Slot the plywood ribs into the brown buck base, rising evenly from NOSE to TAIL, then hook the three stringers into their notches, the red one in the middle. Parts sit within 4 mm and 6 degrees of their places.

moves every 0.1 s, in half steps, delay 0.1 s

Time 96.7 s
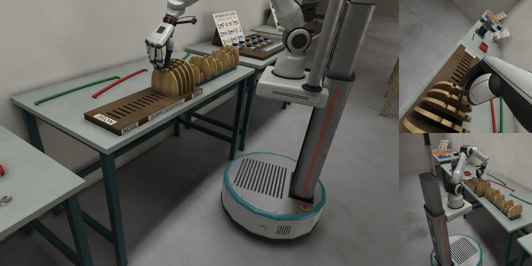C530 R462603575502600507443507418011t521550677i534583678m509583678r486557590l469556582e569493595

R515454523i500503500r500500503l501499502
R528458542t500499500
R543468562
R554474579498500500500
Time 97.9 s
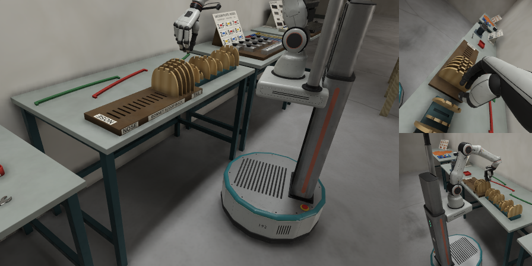C530 R492591622500600504443503418019t521547676i534587678m509587678r486557594l470555585e590483606

R563504591500498498500
R563504591
R563504595
R563504593
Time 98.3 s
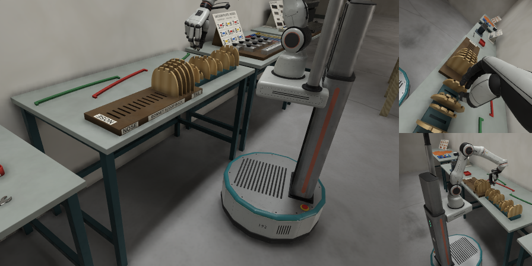C530 R505592642500600503443502418019t521547676i534587678m509587678r486557594l470555585e594483612

R563504593500500498500
R561502593
R563504593
R563504593
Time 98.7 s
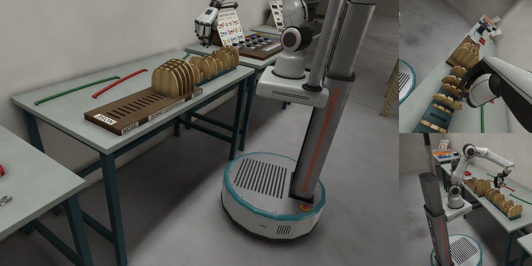C530 R518593662499600502443501418019t521547676i534587678m509587678r486557594l470555585e595485620

R563504593500500498500
R561504593
R561504593
R561504593
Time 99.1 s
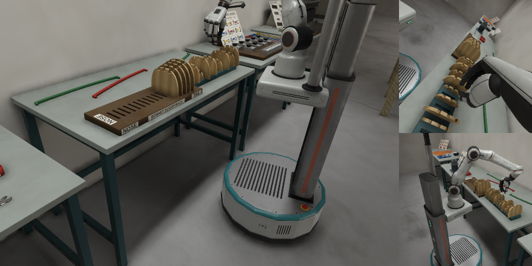C530 R532594683499600501443501418019t521547676i534587678m509587678r486557594l470555585e597489630

R563504591
R563504591500500498500
R561504591
R557506587
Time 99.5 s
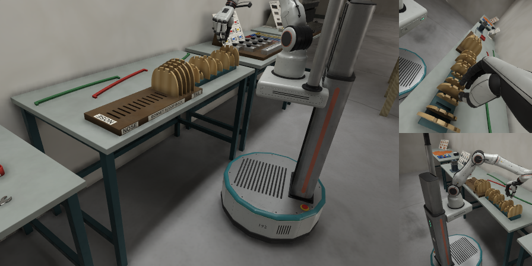C530 R547594706499600500443500418019t521547676i534587678m509587678r486557594l470555585e599498645

R550510577
R544518564502500500500
R531524544
R515526523
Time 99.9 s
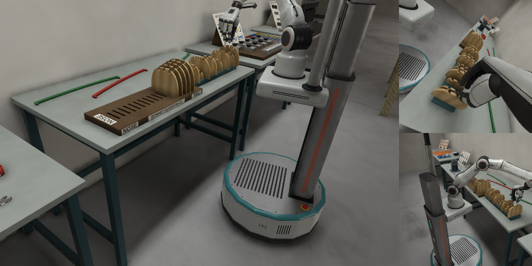C530 R556597719498600500443499418019t521547676i534587678m509587678r486557594l470555585e601505654

R504522508
R500512500
hold
hold
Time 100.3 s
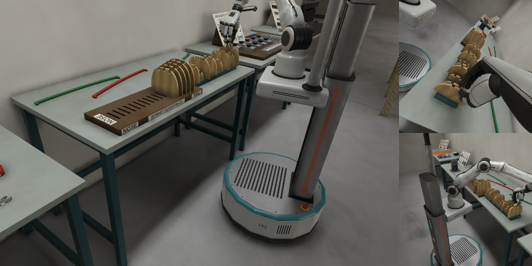C530 R557601722499600501443500418019t521547676i534587678m509587678r486557594l470555585e601508657

R500498498500500500500
hold
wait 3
R500498496
R500498494
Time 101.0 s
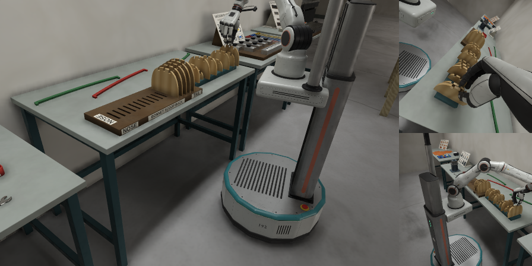C530 R557602722499600501443500418019t521547676i534587678m509587678r486557594l470555585e601508657

R500498494
hold
hold
R500512496500498500500
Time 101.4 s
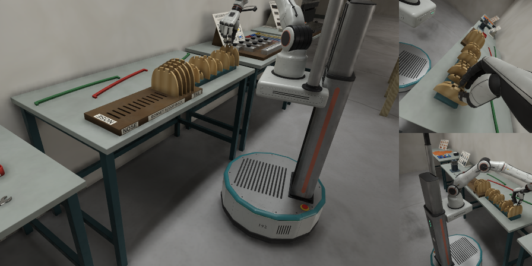C530 R557602721499600501443500418019t521547676i534587678m509587678r486557594l470555585e601508657

R498524496t500502500i500497500m500498500
R498526496t500504500i500494500m500495500
R500520496t500504500
R502510498t500504500i500494500m500495500
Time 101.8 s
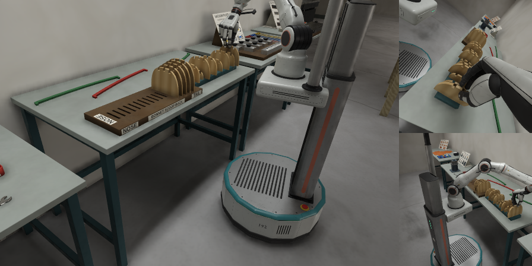C530 R556607721499600500444500417011t521550676i534582678m509583678r486557594l470555585e600510658

R502502498t500504500i500494500m500495500
Rt500504500i500494500m500495500
Rt500499500i500499499m500495500
Rt500501500i499497499m500499500
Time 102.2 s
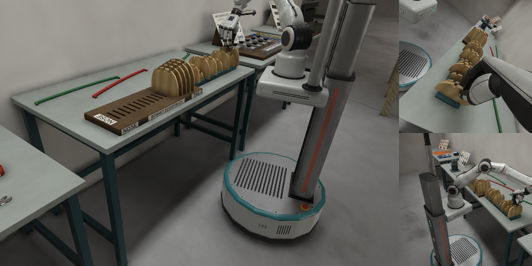C530 R556608721499600500444500417005t521551677i534578679m509578678r486557594l470555585e600510658

Rt501508498i499495499m500498499r500500499l500500499
Rt501515496i498493498m500497498r500500496l500500496
Rt502517495i498492497m499494497l501500496
R500496498r500500496l501501496
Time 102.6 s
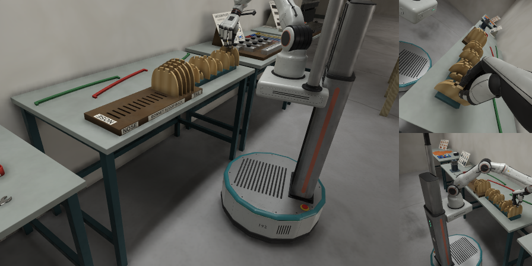C530 R556608721499600500444500417003t521552677i534577679m509577678r486557591l470556582e600510658

R500482498t502517495i498490497m499493497r500500496l501501496
R500468498t502516495r500501496
R502452498r500501496l501501497
R502440496r500501496l500501497
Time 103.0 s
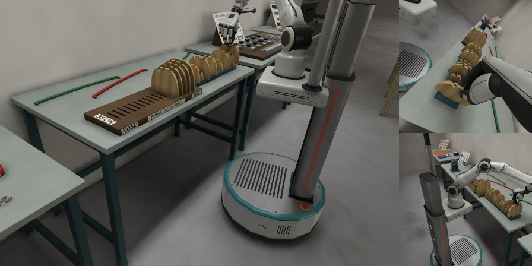C530 R556603721499600501444500417002t521553677i534576679m508577678r486557586l470557578e600509657

R502424496
R500410496r500501496l500501497
R495406490
R489412483
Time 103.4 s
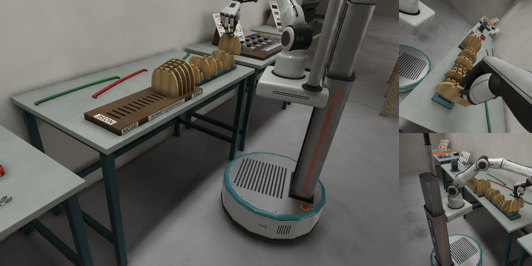C530 R556583721499600501444500417002t521553677i534576679m508577678r486558581l470558574e602503653

R480428467r499502498l500501498
R469444450
R456462430500500498500
R447476417
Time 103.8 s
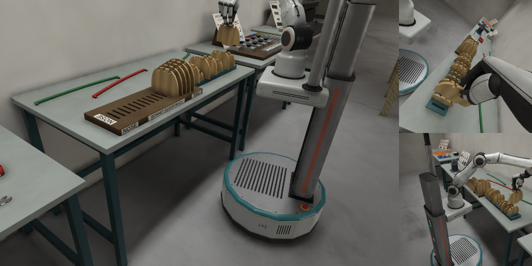C530 R550571713499600501444501417002t521553677i534576679m508577678r486560580l469559572e601499647

R443484409
R443486407
R443488407
R441488405500500502500
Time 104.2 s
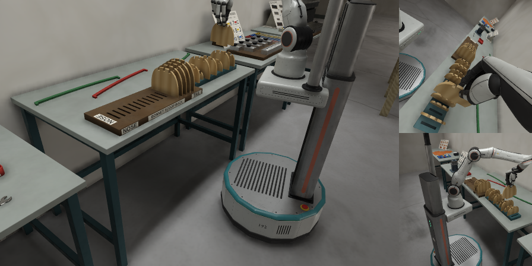C530 R538568693501600502444502417002t521553677i534576679m508577678r486560579l469559572e600490634

R441488407
R441486407
R443488407500500500500
R443488409
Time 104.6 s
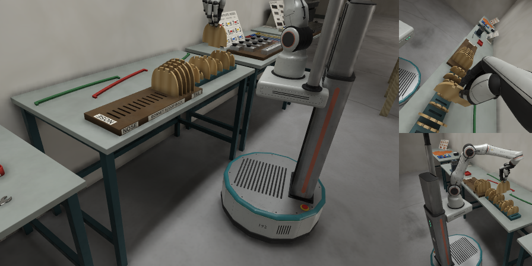C530 R523566670501600503444503417002t521553677i534576679m508577678r486560579l469559572e600483619

R441488409
R441488409
R441488409
R443488409500500502500
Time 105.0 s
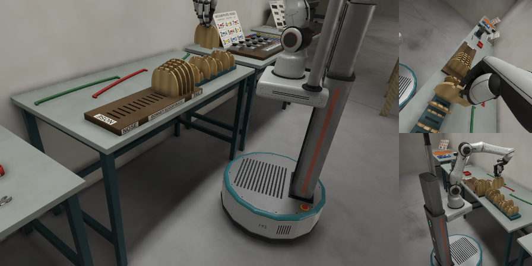C530 R512564653502600503444504417002t521553677i534576679m508577678r486560579l469559572e600481612

R441486409
R441486411
R441488409
R441488409
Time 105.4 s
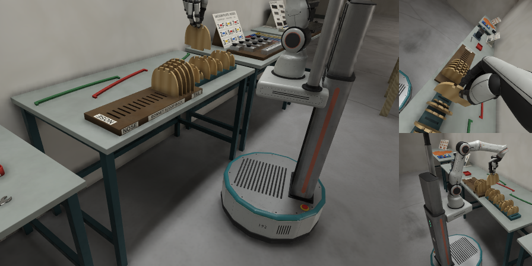C530 R499562632502600504444505417002t521553677i534576679m508577678r486560579l469559572e599480606

R441486409500500502500
R441486411
R441488411
R443490411500500504500
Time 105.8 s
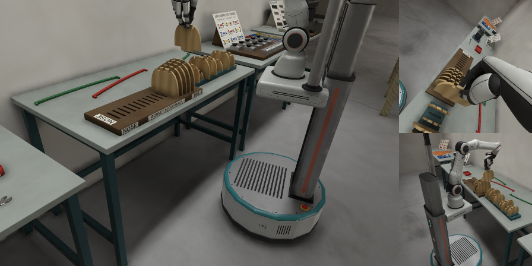C530 R486559612503600505445506417002t521553677i534576679m508577678r486560579l469559572e595481603

R443492411
R441496409
R441500411500500502500
R441502409
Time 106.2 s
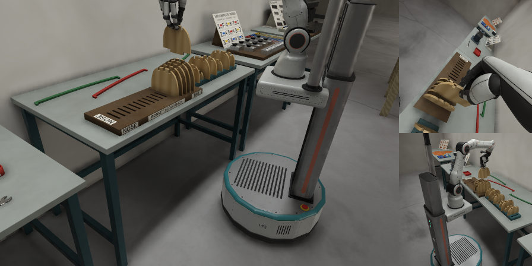C530 R473559592502600506445506417002t521553677i534576679m508577678r486560579l469559572e588483599

R441508411
R448520421
R456540432
R465560446
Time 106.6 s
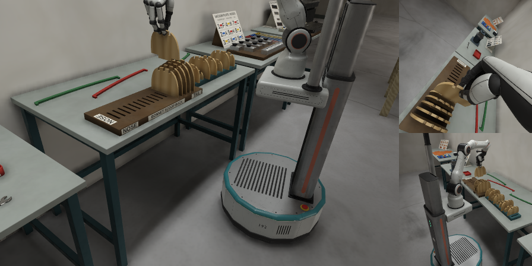C530 R461563573503600506445507417002t521553677i534576679m508577678r486560579l469559572e578488595

R474578461
R483588475500500502500
R489588481502500502500
R491576486502502502500
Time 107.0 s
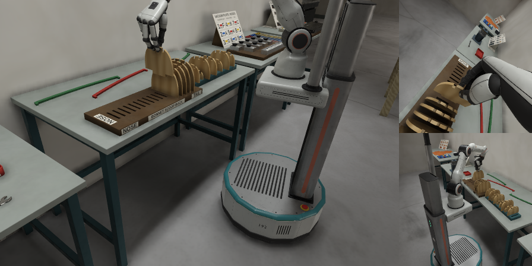C530 R456581565503600507445508417002t521553677i534576679m508577678r486560579l469559572e570492592

R493556490506502500500
R496542492512500497500
R495536486518500495500
R493536482524500491500
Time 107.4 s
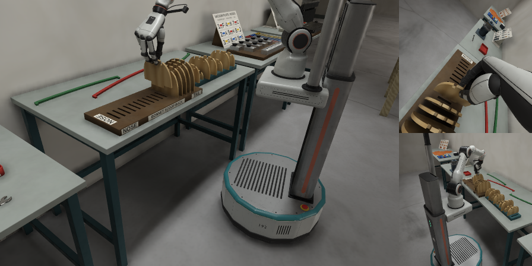C530 R454593563506599514444514418002t521553677i534576679m508577678r486560579l469559572e565496590

R493536478526500491500
R493532480522502493500
R497524484516500495500
R497516490512500495500
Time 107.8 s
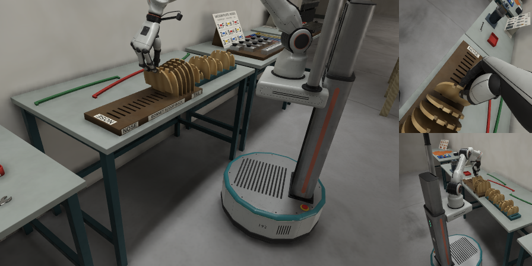C530 R453602558514594531446533423002t521553677i534576679m508577678r486560579l469559572e557504583

R500506496
R502500500
hold
hold
